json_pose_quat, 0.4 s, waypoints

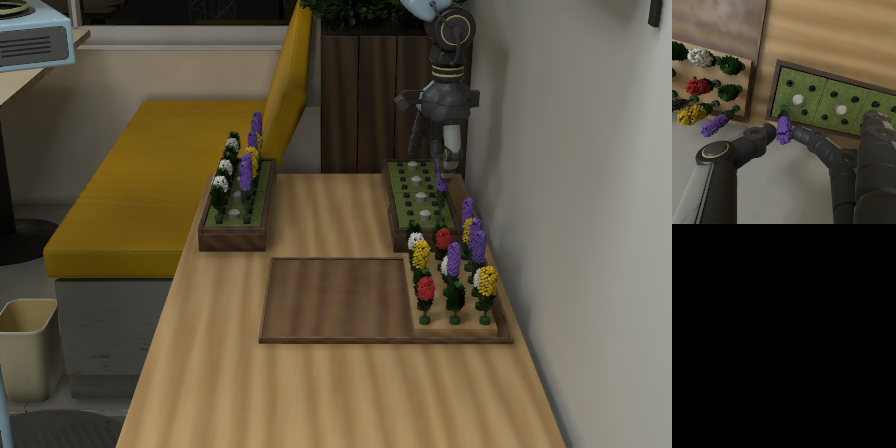R 813 -330 169, 0 0 -100, 32 95 0, 19, tips 0 -22 175, 30 108 170, 0 20 177, -30 105 172. Base. Camera -223 -1707 780, 46 80 -39, 87 -50 0
{"arm": {"position": [0.813, -0.330, 0.169], "rotation": [0.000, -0.163, -0.987, 0.000], "gripper": 0.019, "thumb": [0.000, -0.022, 0.175], "index": [0.030, 0.108, 0.170], "middle": [0.000, 0.020, 0.177], "ring": [-0.030, 0.105, 0.172]}, "base": [0.000, 0.000, 0.000]}

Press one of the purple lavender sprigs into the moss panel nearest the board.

{"arm": {"position": [0.812, -0.329, 0.172], "rotation": [0.002, -0.163, -0.987, 0.000], "gripper": 0.005, "thumb": [0.000, -0.014, 0.172], "middle": [0.000, 0.008, 0.173], "ring": [-0.030, 0.108, 0.170]}}
